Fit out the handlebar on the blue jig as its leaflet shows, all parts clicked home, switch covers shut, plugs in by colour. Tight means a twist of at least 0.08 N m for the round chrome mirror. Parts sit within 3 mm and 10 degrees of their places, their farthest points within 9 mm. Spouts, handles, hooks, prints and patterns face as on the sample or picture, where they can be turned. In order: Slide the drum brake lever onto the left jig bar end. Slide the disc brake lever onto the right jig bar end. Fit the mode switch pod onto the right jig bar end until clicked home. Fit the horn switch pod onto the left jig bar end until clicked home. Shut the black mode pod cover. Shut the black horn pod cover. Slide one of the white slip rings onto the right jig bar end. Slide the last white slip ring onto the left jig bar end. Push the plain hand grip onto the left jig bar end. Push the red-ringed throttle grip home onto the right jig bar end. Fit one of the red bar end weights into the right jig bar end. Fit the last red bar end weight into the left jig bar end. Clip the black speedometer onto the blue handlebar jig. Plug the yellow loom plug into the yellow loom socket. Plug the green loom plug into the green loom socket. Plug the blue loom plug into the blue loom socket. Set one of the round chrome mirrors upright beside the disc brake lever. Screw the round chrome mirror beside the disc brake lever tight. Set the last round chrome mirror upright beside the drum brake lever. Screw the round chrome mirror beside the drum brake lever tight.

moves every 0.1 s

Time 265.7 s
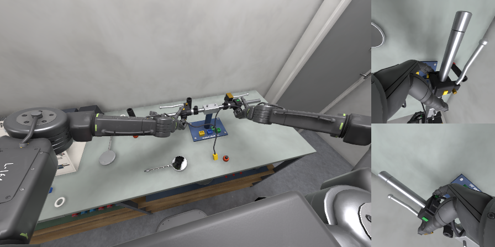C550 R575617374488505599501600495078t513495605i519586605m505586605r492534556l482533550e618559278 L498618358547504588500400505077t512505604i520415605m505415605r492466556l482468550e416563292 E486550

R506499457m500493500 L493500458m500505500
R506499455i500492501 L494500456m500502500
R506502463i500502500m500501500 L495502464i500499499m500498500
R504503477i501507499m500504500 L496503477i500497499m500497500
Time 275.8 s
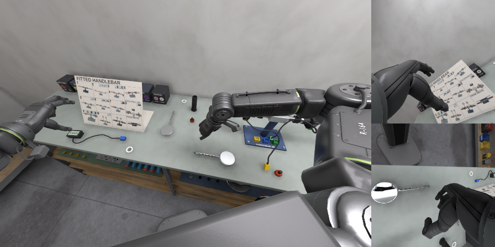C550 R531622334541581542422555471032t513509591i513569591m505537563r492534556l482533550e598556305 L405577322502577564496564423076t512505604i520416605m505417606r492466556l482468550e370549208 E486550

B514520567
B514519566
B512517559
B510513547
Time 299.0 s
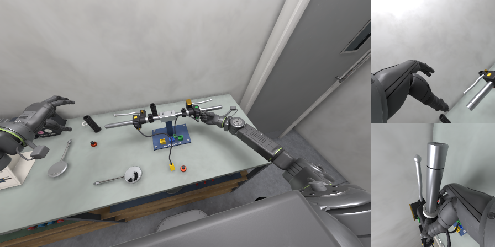C550 R521622370410462523484577562032t512509591i513569591m505536562r492534555l482532550e597607279 L405578322502577564496564423076t512505604i520416605m505417606r492466556l482468550e372548208 E486550

R524518483
R523517483
R516511488
hold
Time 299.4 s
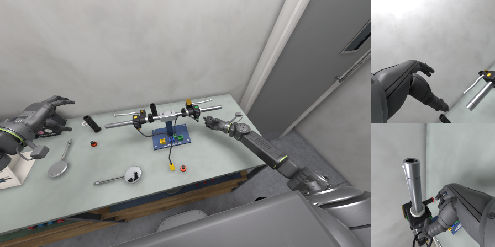C550 R528627365410462523484576562032t512509591i513569591m505536562r492534555l482532550e598610272 L405578322502577564496564423076t512505604i520416605m505417606r492466556l482468550e372548208 E486550

hold
hold
R500500499
hold
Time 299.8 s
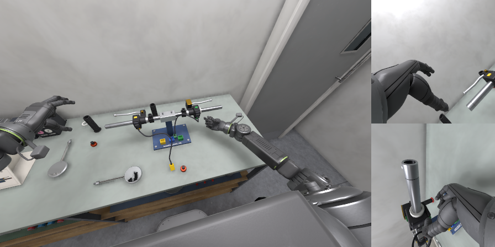C550 R528627365410462523484577562032t512509591i513569591m505536562r492534555l482532550e599610271 L405578322502577564496564423076t512505604i520416605m505417606r492466556l482468550e372549208 E486550

hold
hold
Li499499500m500505499
Lt500502500i497497500m499524494
Lt500504499i494496499m499541476
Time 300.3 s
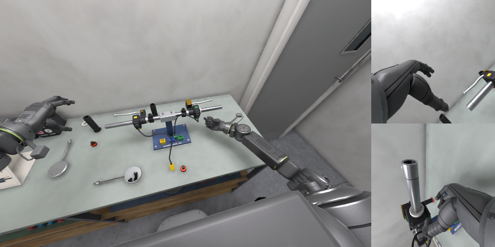C550 R528628365410462523484577562032t512509591i513569591m505536562r492534555l482532550e598610272 L405578322502577564496564423073t512506604i519415605m505425604r492466556l482468550e372548208 E486550

Lt500504499i494496499m500538464
Lt500503499m501521468
hold
Lm500502493
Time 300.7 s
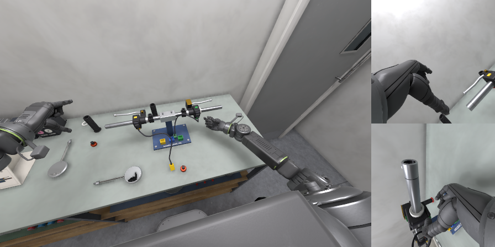C550 R528628365410462523484576562032t512509591i513569591m505536562r492534555l482532550e598610272 L405578322502577564496564423059t512510603i513413604m505463567r492466556l482468550e372548208 E486550

Lm500500495
Lm500500497
B499502496
B495508486
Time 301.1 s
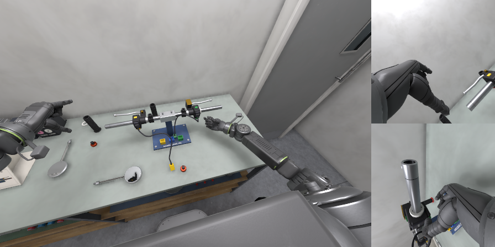C550 R528628365410462523484577562032t512509591i513569591m505536562r492534555l482532550e598610271 L405578322502577564496564423060t512510603i513413604m505463563r492466556l482468550e372548208 E486550

B491515474
B487523461
B483529450
B480535441
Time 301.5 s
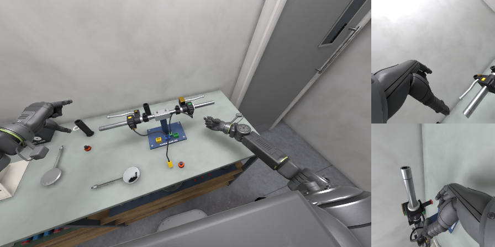C550 R528628364410462523483576562032t512509591i513569591m505536562r492534555l482532550e598610271 L405578322502577564496564423060t512510603i513413604m505463563r492466556l482468550e372548207 E486550

B478540433
B477544427
B475545423
B475546422
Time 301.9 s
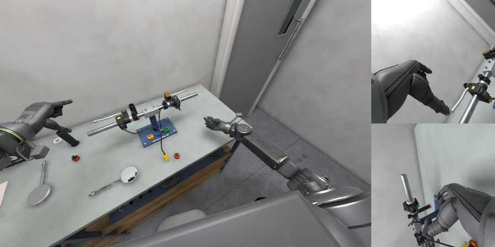C550 R528628365410462523484576562032t512509591i513569591m505536562r492534555l482532550e598610272 L405578322502577564496564423060t512510603i513413604m505463563r492466556l482468550e372549208 E486550

B475546423
B476545425
B478541430
B480537437
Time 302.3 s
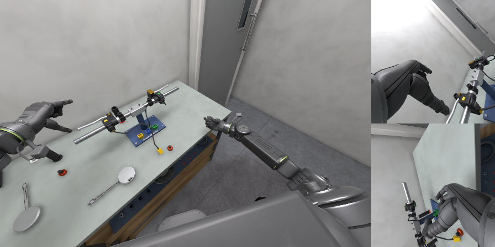C550 R528627365410462523484576562032t512509591i513569591m505536562r492534555l482532550e598610272 L405578322502577564496564423060t512510603i513412604m505463563r492466556l482468550e372549209 E486550

B483532446
B485526456
B489518468
B493511480
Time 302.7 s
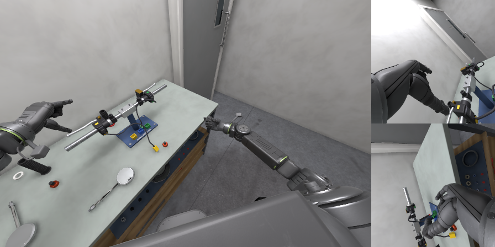C550 R528627365410462523484576562032t512509591i513569591m505536562r492534555l482532550e599610272 L405578322502577564497564423060t512510603i513412604m505463563r492466556l482468550e373549209 E486550

hold
hold
hold
hold
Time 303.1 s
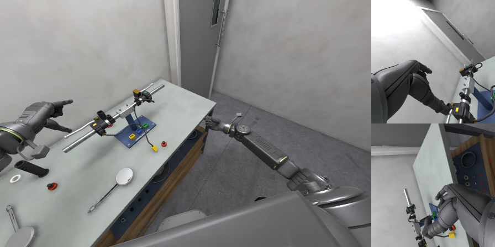C550 R528628365410462523484577562032t512509591i513569591m505536562r492534555l482532550e598610271 L405578322502577564496564423060t512510603i513412604m505463563r492466556l482468550e372549208 E486550

hold
hold
hold
hold
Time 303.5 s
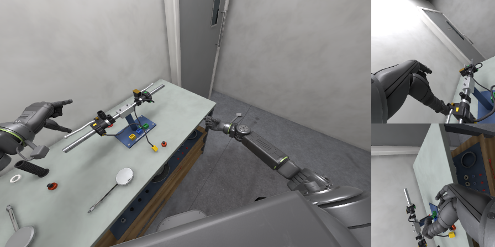C550 R528627365410462523484576562032t512509591i513569591m505536562r492534555l482532550e599610272 L405578322502577564496564423060t512510603i513412604m505463563r492466556l482468550e372548208 E486550

hold
R501501499 L501501499
R500505499e500506500 L501505498e500506500
R500513499e500514500 L500513498e500515500
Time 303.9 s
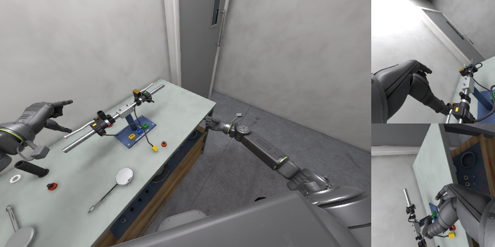C550 R528628365410462523484577562032t512509591i513569591m505536562r492534555l482532550e598610271 L405578322502577564496564423060t512510603i513412604m505463563r492466556l482468550e372549208 E486550

R500522499e499523500 L500522499e500523501
R501530499e497529500 L500530499e500528501
R501531499e497530500 L501532499e500529501
R500530499e498529500 L501531499e500529501
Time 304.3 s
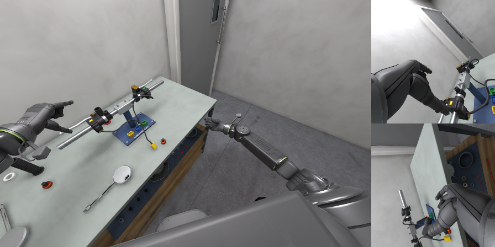C550 R528629365410462523484577562032t512509591i513569591m505536562r492534555l482532550e598611271 L405579322502577564496564423060t512510603i513412604m505463563r492466556l482468550e372549208 E486550

R500528499e499528500 L501528498e500528501
R500527499e499527501 L500526498e500528500
R501525499e500526501 L500525498e500527500
R501525499e500526501 L500525499e500527501
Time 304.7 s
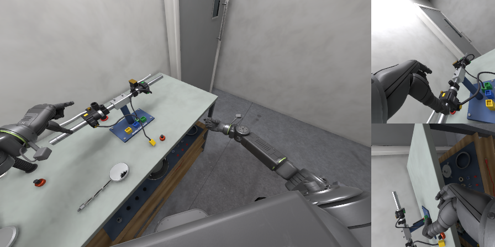C550 R528629365410462523483576562032t512509591i513569591m505536562r492534555l482532550e597611271 L405580322502577564496564423060t512510603i513412604m505463563r492466556l482468550e372549208 E486550

R501522499e502525501 L501522499e500526500
R501516499e504520501 L501516499e500522500
hold
R500502499
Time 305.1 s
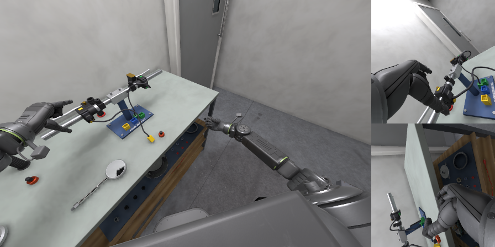C550 R528627365410462523484577562032t512509591i513569591m505536562r492534555l482532550e599610271 L405578322502577564496564423060t512510603i513412604m505463563r492466556l482468550e372548208 E486550

hold
hold
hold
E505499
E524496
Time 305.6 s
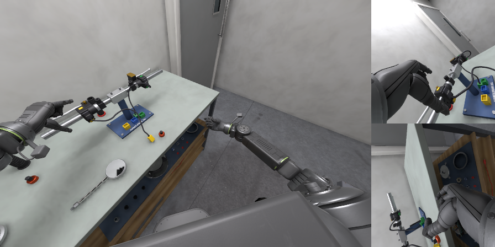C550 R530627364410462524484576562032t512509591i513569591m505536562r492534555l482532550e599610270 L406578323503577564496564423060t512510603i513412604m505463563r492466556l482468550e372548210 E487550

E555490
E590484
E619479
E636476
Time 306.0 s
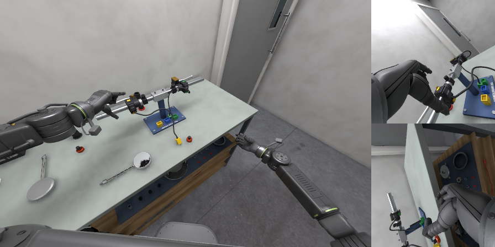C546 R577629343426462555508576564032t512509591i513569591m505536562r492534555l482532550e606611230 L447579350526577558468564430060t512510603i513412604m505463563r492466556l482468550e373550258 E509546

E639475
E628477
E603482
E568488
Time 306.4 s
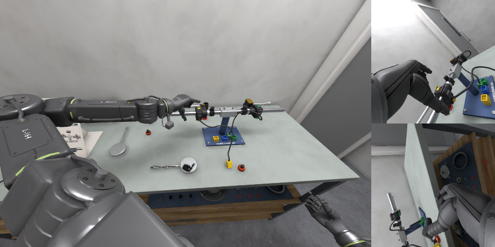C540 R623631289463462585539576551032t512509591i513569591m505536562r492534555l482532550e592613176 L514581360552577537437564456060t512510603i513412604m505463563r492466556l482468550e404552317 E539541

hold
hold
hold
hold
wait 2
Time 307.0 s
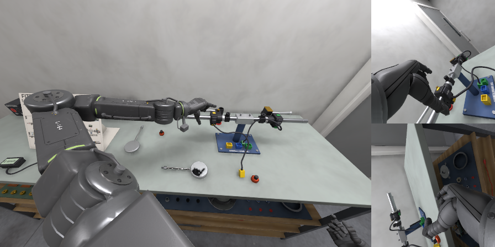C539 R627631278470462588543576548032t512509591i513569591m505536562r492534555l482532550e587613169 L525581358555577533434564461060t512510603i513412604m505463563r492466556l482468550e411552324 E543540

hold
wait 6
L484503509497495498500t501492500i500505501
L468506518494489497500t501488497i500510496
L452509528492484495500t500485490i500512491
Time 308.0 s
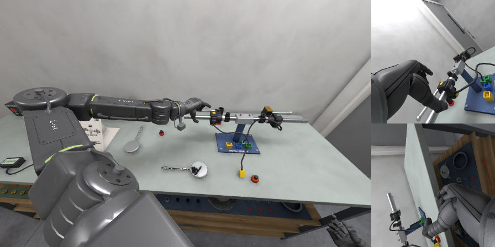C539 R627631278470462588543577548032t512509591i513569591m505536562r492534555l482532550e587613168 L519583362554577533438563454045t513500602i513422605m505463563r492466556l482468550e409549322 E543540

L444511532490481494500t500488487i500509488
L440512535489479493500t500496494i500503493
L439513537489478493500t500497495i500503494
L439513537489478494500t500493499i501507499m500500499r500500499l500499499
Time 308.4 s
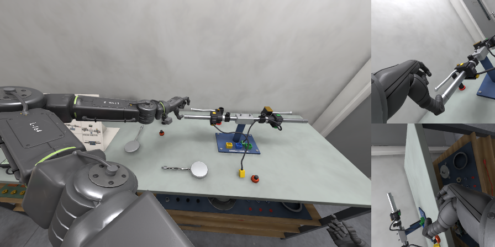C539 R627631278470462588543576548032t512509591i513569591m505536562r492534555l482532550e587613169 L500587375552577536456561434032t513491592i513430593m505463563r492466556l482468550e403545313 E543540

L439513537489478494500t500499498i500501498
L439513536489478494500t499501499i499500498
L440513536489478493500i499498498l500500501
L442514536489478494500m500500501r500500501
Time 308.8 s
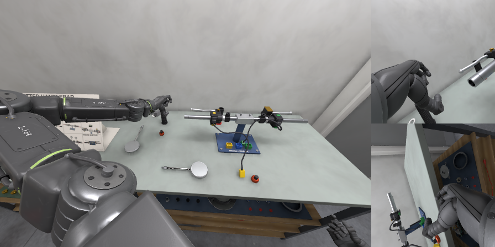C539 R627631278470462588543576548032t512509591i513569591m505536562r492534555l482532550e587613169 L480591388549578538479553418031t513491591i513431591m505463562r492466555l482467550e400544307 E543540

L446516536489478494500
L452519536489478494500
L458521536489478494500
L464524535489478494500
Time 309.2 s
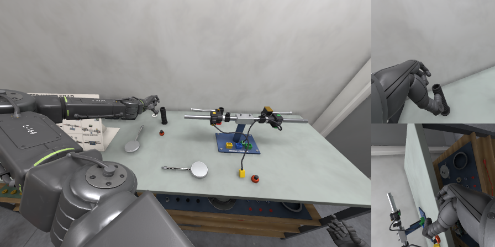C539 R627631278470462588543577548032t512509591i513569591m505536562r492534555l482532550e588613169 L464598400545580539504542409032t512491591i513430591m505463563r492466556l482467550e400544308 E543540

L469526534489478494500e513504522
L473529534489478494500
L476530534489478494500
L479531535489478494500
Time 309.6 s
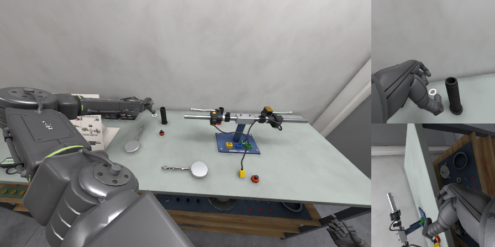C539 R627631278470462588543577548032t512509591i513569591m505536562r492534555l482532550e587613169 L454608412541582539529529409032t512491591i513430591m505463563r492466556l482467551e405546316 E543540

L480532534489478493500
L480532534488478493500
L480533534488478493500
L480532534489478494500
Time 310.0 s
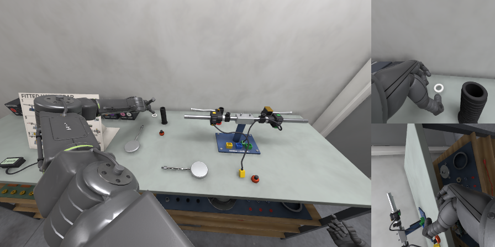C539 R627631278470462588543577548032t512509591i513569591m505536562r492534555l482532550e587613168 L447618424538584538553513416032t512491591i513430591m505463563r492466556l482467551e411556324 E543540

L481532532489479494500
L484528528490482495500
L487522522492485496500
L493514513
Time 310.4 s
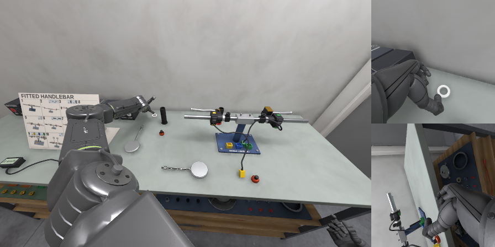C540 R627631278470462588543577548032t512509591i513569591m505536562r492534555l482532550e587613168 L442627434535586536569501428032t512491591i513430591m505463563r492466556l482467551e420568331 E543540

L497507505498495499500
L500502500
hold
hold
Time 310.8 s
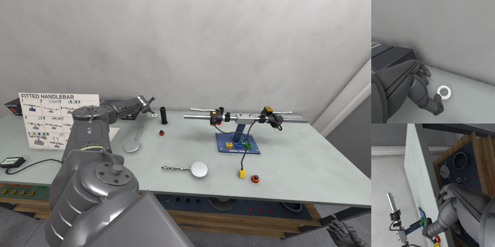C540 R627631278470462588543576548032t512509591i513569591m505536562r492534555l482532550e587613168 L441629435535587536571500430032t512491591i513430591m505463563r492466556l482467551e422570332 E543540

hold
hold
hold
L500498499
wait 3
L504508502
L507516505
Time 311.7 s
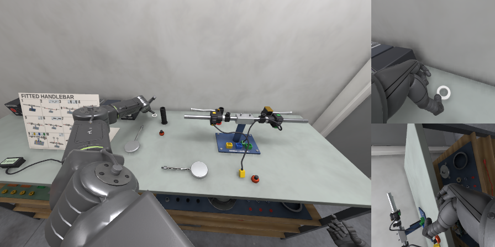C540 R627631278470462588543576548032t512509591i513569591m505536562r492534555l482532550e587613168 L442629435535587536571500430032t512491591i513430591m505463563r492466556l482467551e423571333 E543540

L509523507
L509524507
L508522506
L507518505
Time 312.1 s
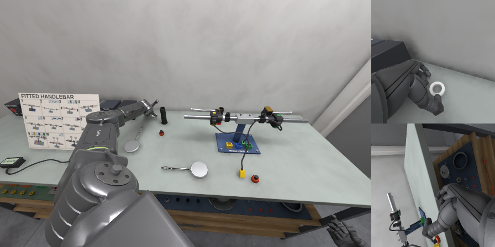C540 R627631278470462588543577548032t512509591i513569591m505536562r492534555l482532550e587613168 L444637438535587536571500430032t512491591i513430591m505463563r492466556l482467551e429577335 E543540

L504511502
L502505500
L500501499
hold
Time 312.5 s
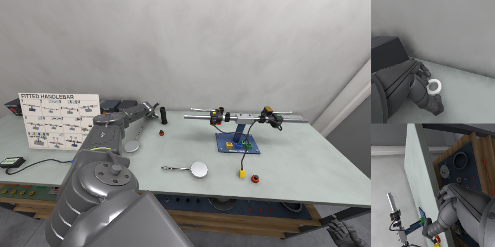C540 R627631278470462588543576548032t512509591i513569591m505536562r492534555l482532550e587613168 L446640439535587536571500430032t512491591i513430591m505463563r492466556l482467551e432579336 E543540

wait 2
L500499499
L500500499
L500501499
L500502499
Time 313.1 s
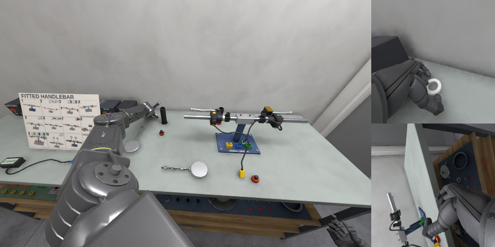C540 R627631278470462588543576548032t512509591i513569591m505536562r492534555l482532550e587613168 L446641439535587536571500430032t512491591i513430591m505463563r492466556l482467551e432580336 E543540

L500502498
L500502498
hold
L500501499
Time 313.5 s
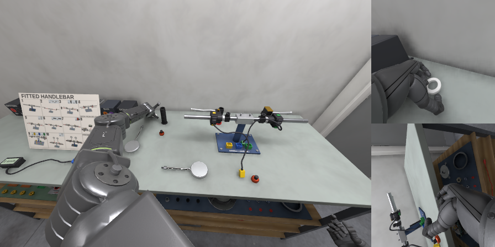C539 R627631278470462588543576548032t512509591i513569591m505536562r492534555l482532550e587613168 L446642439535587536571500430031t513491591i513430591m505463563r492466556l482467551e433580336 E543540

Lt500495500i500505500
L500499499i501505500
Li501505500
Lt500496499i501505500
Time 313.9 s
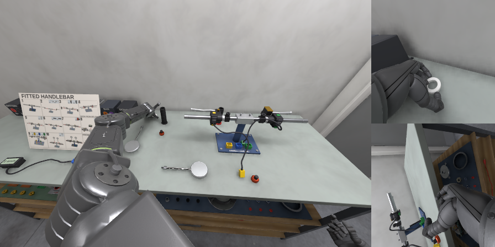C539 R627631278470462588543577548032t512509591i513569591m505536562r492534555l482532550e587613168 L446642439535587536571500430025t513487591i513435591m505463563r492466556l482467551e433580336 E543540

Li500505500
Lt500497500i500505500
Lt500501500i500501499m500500499r500500499l500500499
L500497499t500497499i501504498m500500498r500500498l500500498
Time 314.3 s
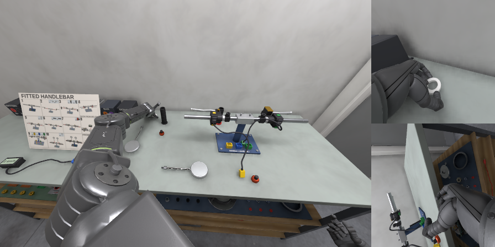C540 R627631278470462588543576548032t512509591i513569591m505536562r492534555l482532550e587613168 L446642439535587536571500430022t513485591i514438592m505463563r492466556l482467550e433580336 E543540

L500489499t500493498i501507497m500500497r500500497
L500480499t500490498i501509497l501500498
L500475498t501491498i502510497m500500497r500500498l501500498
L500476498t501490498i502511497r500500498
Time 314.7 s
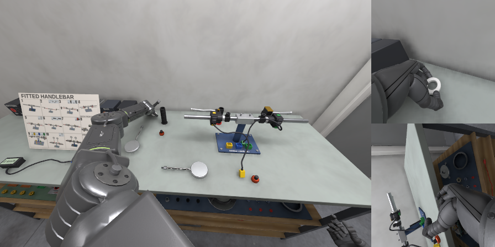C540 R627631278470462588543576548032t512509591i513569591m505536562r492534555l482532550e587613168 L446637439535587536571500430021t513484590i514439591m505463559r492466553l482467548e431578336 E543540

L500483498m500500497r500500498l500500498
Lt501489497r500500498l500500498
hold
L500498499m500500498r500500498l500499498
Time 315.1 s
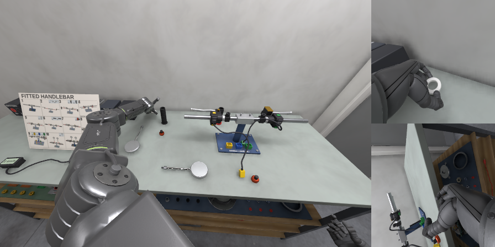C540 R627631278470462588543576548032t512509591i513569591m505536562r492534555l482532550e587613168 L446633439535587536571500430020t514484591i514439591m505463557r492467550l482467546e429576335 E543540

hold
hold
L500495494501501496500m500500498r500499499l500499498
L501489488503503491500
L502482480504505486500
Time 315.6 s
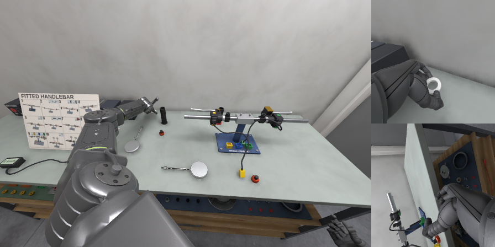C540 R627631278470462588543577548032t512509591i513569591m505536562r492534555l482532550e587613168 L446632437538585536571498429020t514484591i514439591m505463554r492466548l482465543e426574334 E543540

L503476475505507482500m500499499r500499499
L504474471505508479500
L504473470506509478500
L505474470506509477500
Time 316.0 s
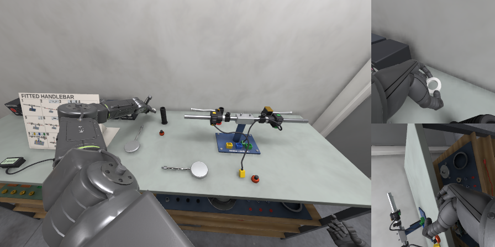C539 R627631278470462588543576548032t512509591i513569591m505536562r492534555l482532550e587613168 L448624430558572537563488423021t514484591i514439591m505462553r492465548l482465543e415563328 E543540

L505474470506509477500r499499499
L505475470506508478500e489461487
L506476470506508478500e495462490
L510477470506508478500
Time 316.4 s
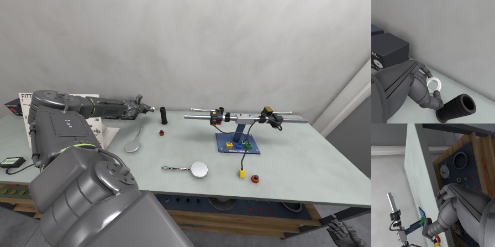C539 R627631278470462588543576548032t512509591i513569591m505536562r492534555l482532550e587614168 L449615421578552535551479417021t514484591i514439591m505462553r491464547l482465542e411551323 E543540

L514478469506508478500
L517480469505509478500
L520482469506509478500
L524484470506509477500
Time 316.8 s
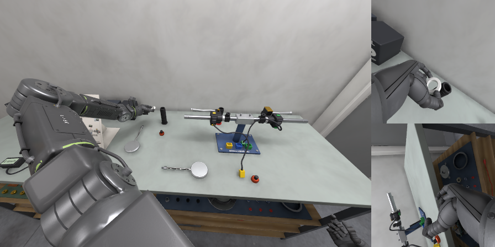C539 R627631278470462588543576548032t512509591i513569591m505536562r492534555l482532550e587614169 L455608411591529529537473411021t514484591i514439591m505462553r491464547l482465542e410544321 E543540

L529487470506508477500
L534489470506508477500
L539492470506508478500
L542493470506509478500
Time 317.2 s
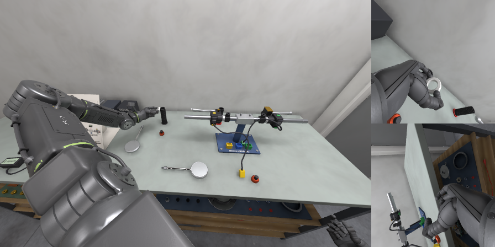C539 R627631278470462588543576548032t512509591i513569591m505536562r492534555l482532550e587614169 L466603401598502522522471407021t514484591i514439591m505462553r491464547l482465542e409545320 E543540

L544494470506509478500
L545495469506509478500
L546495469507508478500
L546494470507508478500
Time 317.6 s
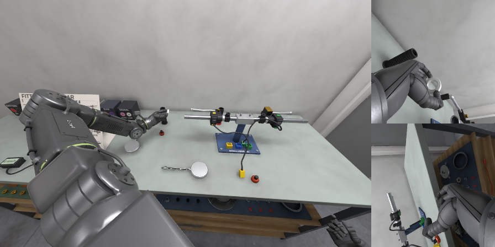C539 R627631278470462588543576548032t512509591i513569591m505536562r492534555l482532550e587614169 L481601390596477512505474404021t514484591i514439591m505462553r491464547l482465542e410553323 E543540

L545494471507508478500
L541495473506508480500
L535496477505507483500
L525497483503505488500
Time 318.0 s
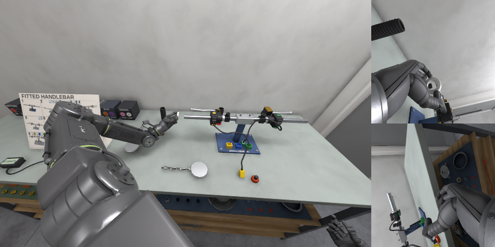C539 R627631278470462588543577548032t512509591i513569591m505536562r492534555l482532550e587614169 L494599381589454501492481402021t514484591i514439591m505462553r491464547l482465542e413564326 E543540

hold
L505498495
hold
hold
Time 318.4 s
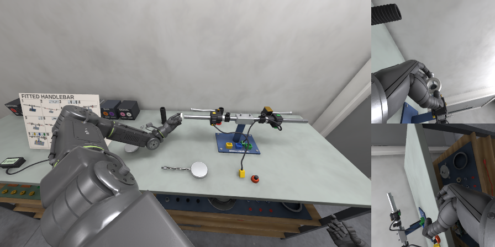C539 R627631278470462588543576548032t512509591i513569591m505536562r492534555l482532550e587614169 L498598379586449499488483402021t514484591i514439591m505462553r491464547l482465542e415567327 E543540

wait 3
L499500499
hold
L499500499
hold
hold
L501499499
L503499499
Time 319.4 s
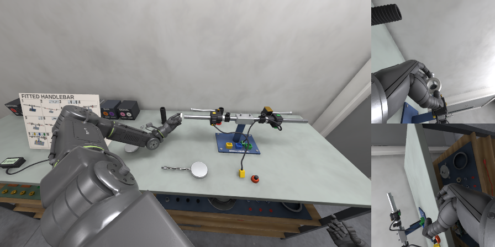C539 R627631278470462588543576548032t512509591i513569591m505536562r492534555l482532550e587614169 L498598379586449499488483402021t514484591i514439591m505462553r491464547l482465542e415567327 E543540

L505499499
L507499498500499501500
L507499498
L507499498
